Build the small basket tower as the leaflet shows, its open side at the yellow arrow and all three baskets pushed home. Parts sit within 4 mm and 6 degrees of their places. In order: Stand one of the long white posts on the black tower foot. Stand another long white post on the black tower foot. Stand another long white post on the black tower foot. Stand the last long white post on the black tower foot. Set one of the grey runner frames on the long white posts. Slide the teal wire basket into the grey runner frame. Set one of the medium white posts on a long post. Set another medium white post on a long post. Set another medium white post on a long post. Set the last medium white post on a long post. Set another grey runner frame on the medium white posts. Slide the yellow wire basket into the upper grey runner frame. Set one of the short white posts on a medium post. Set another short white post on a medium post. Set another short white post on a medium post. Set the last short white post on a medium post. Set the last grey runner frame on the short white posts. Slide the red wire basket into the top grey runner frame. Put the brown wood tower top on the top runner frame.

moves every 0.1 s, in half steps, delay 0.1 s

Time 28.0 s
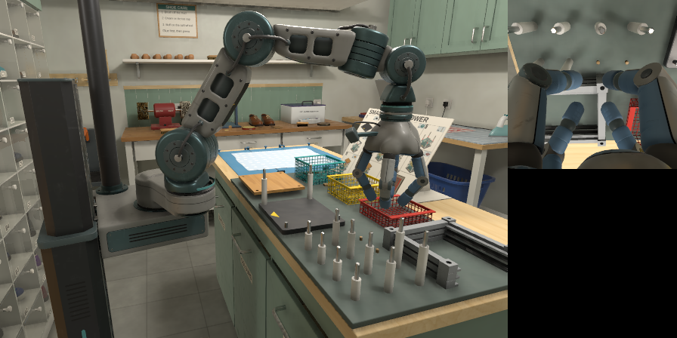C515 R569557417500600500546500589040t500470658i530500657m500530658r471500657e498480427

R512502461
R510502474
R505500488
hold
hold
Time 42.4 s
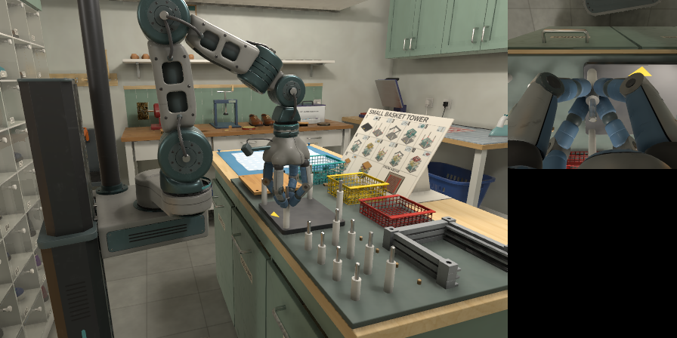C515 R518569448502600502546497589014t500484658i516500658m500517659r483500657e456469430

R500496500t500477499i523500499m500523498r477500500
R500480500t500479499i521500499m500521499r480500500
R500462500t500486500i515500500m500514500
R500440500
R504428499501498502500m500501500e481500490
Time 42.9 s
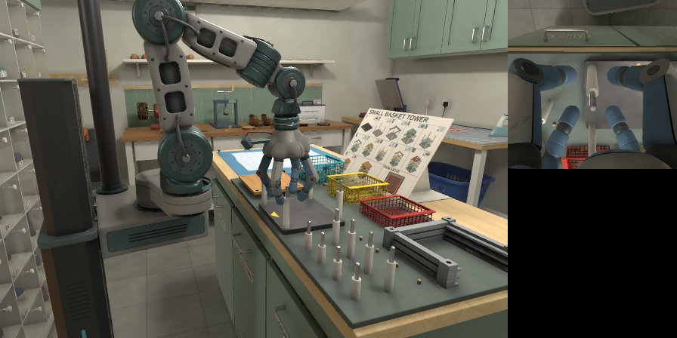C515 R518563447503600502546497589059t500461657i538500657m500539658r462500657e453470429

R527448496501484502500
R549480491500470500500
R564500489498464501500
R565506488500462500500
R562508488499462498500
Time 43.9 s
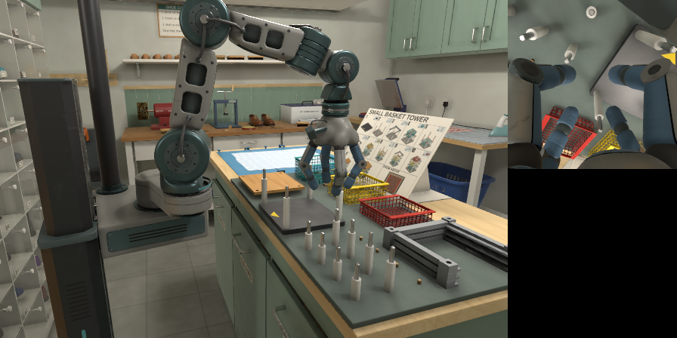C515 R546557442500600503491497600060t500460658i539500658m500539658r461500657e475471433

R562512491500464497500
R562512488499464498500
R564512489499464498500
R564514489499464498500
R562514488500464497500
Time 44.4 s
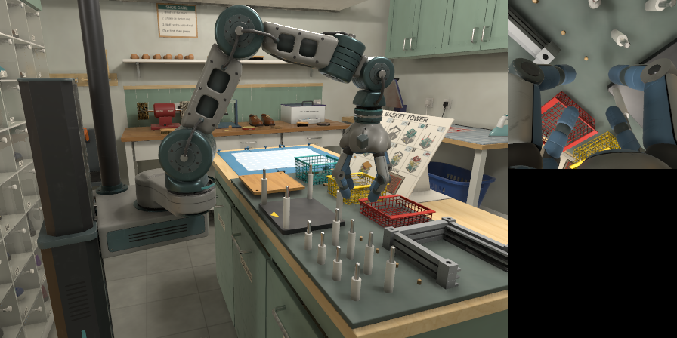C515 R563561440500600504458496591060t500460658i539500658m500539658r461500657e492476434

R561514489500464497500
R562514491500462497500
R564514489499462498500
R564516489499464498500
R561516489499466498500
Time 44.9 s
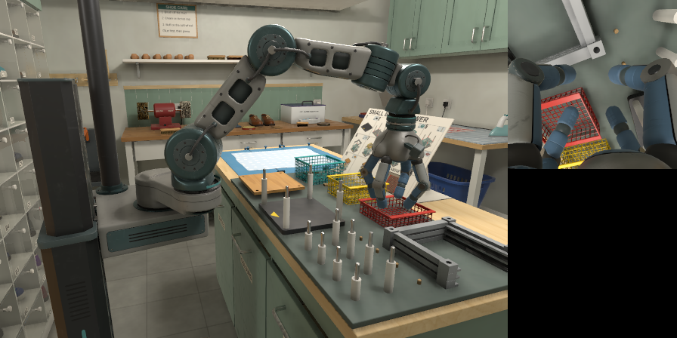C515 R580564436499600504429497571060t500460658i539500658m500539658r461500657e508484434

R556516490499468498500
R549516491499470498500
R542514494499474498500e537540501
R535512495499480498500
R525512495499486498500
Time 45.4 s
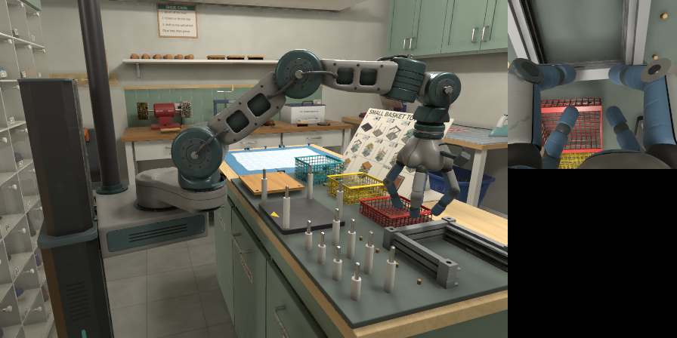C515 R593568434498600503413497549060t500460658i539500658m500539658r461500657e522495435

R516510497500492500500
R507506499500496500500
hold
hold
R500498500
R500502500t500506500i495500500m500495500r504500501
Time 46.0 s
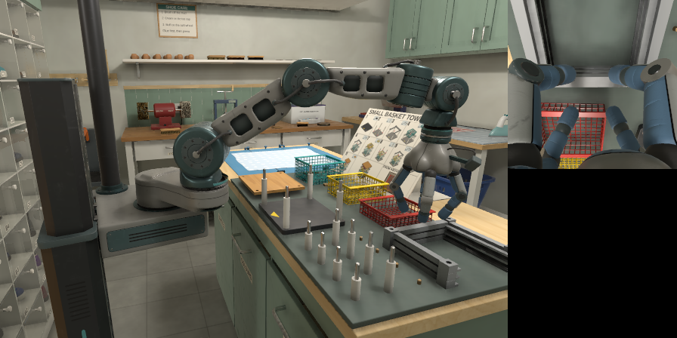C515 R596570433498600502410497544060t500460658i539500658m500539658r461500657e525499435

R500512500502500499500
R500526500t500506500i495500500m500495500r504500500
R500534500t500506500i495500500m500495500r505500500
R498536501t500506500i495500500m500495500r506500500
R500530500t500506500i495500500m500495500
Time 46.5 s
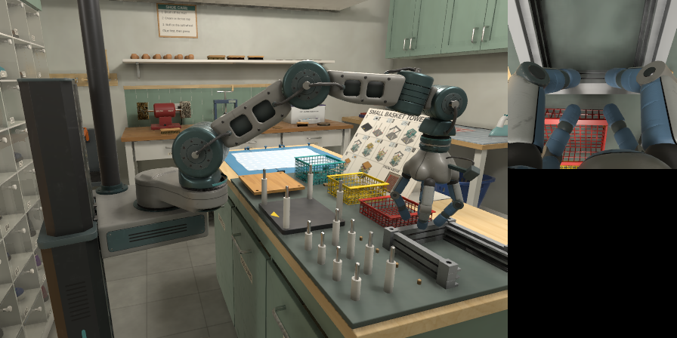C515 R596576434499600503410497543045t500469658i533500658m500533658r466500658e526501435

R499522498t500506500i495500500m500495500r505500500
R500512500t500506500i495500500m500495500r505500500
Rt500506500i495500500m500495500r505500500
Rt500503500i495500500m500495500r505500500
Rt500500499i495500500m500498500r505500500
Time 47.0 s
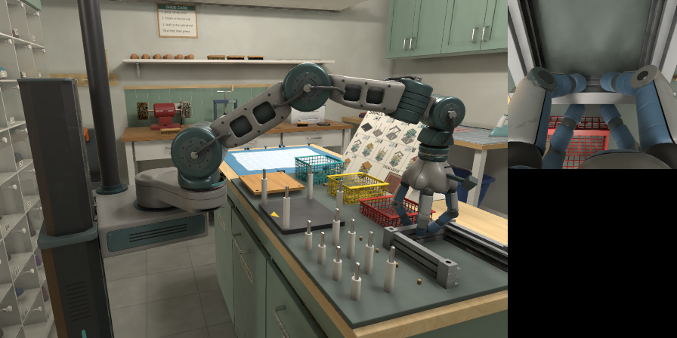C515 R596580433499600503410498544030t500477658i526500658m500526658r473500658e526502435

Ri495500500m500500499r501500500
Rt500502499i499500499m500498499r502500499
R500498500t500512496i486500493m500484493r516500493
R500486500t500521490i473500484m500470484r530500484
R501472502t500526485i464500476m500462476r538500475
R500456503m500464477r536500476
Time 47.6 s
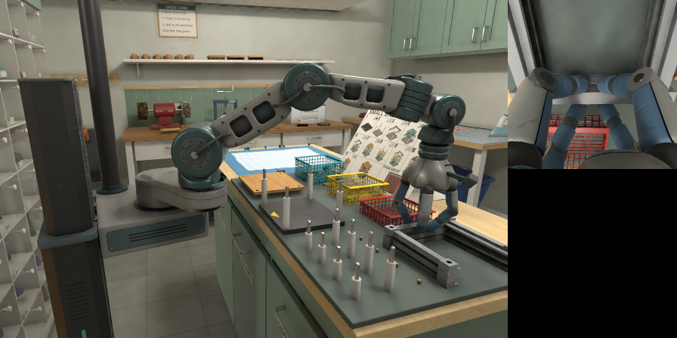C515 R596578433499600503410498544024t500479657i521500657m500523657r477500657e526501435

R498442504497502500500t500524486
R488426510497512500500i466500478r535500477
R475418523497522500500
R466426531498530501500
R462442536498536501500
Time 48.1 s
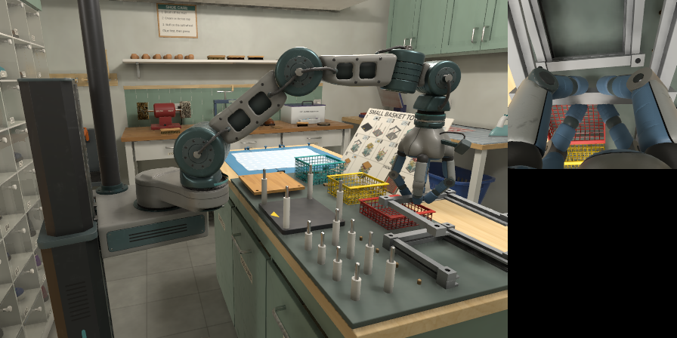C515 R593561437500600502415499553023t500480656i520500656m500522657r478500657e522494437

R462458539498538501500
R459466539500538500500
R459474539500538500500
R458478537501540502500
R459482539501538502500
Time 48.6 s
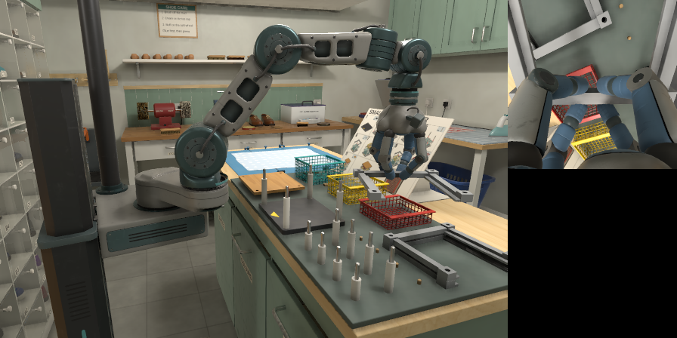C515 R582551447500600501440499580023t500480656i520500656m500522657r478500657e511483441

R460484540501538502500
R459486539500538503500
R459490539500538503500
R459492539498538501500
R461494537498538501500e468490505
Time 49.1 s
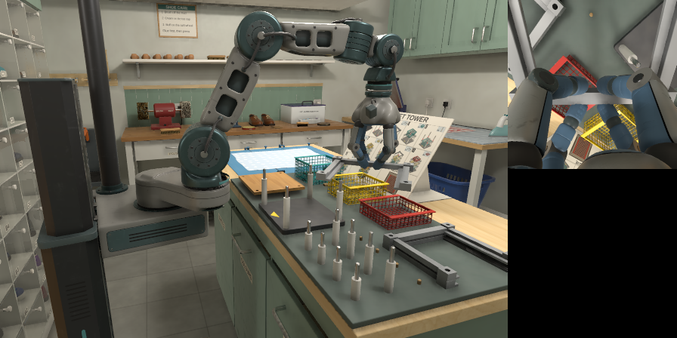C515 R571548457500600502472498596023t500480656i520500656m500522657r478500657e501477444

R460496540498538501500e471490506
R461498537500538503500e471488508
R459500539500538503500
R459502539498538501500
R461504537500538500500
